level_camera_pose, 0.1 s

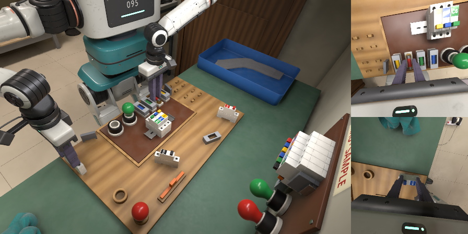R -270 530 303, 0 100 0, -81 0 59, 44. L -40 554 620, 0 100 0, -63 0 -77, 21. Base. Camera 613, 6 74 67, 100 -8 0
R432632326500600500419500559044 L490638405500600500437500423021 B500500500

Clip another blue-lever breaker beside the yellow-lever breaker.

R436627328500600500412500547034 L491632405500600500438500421021
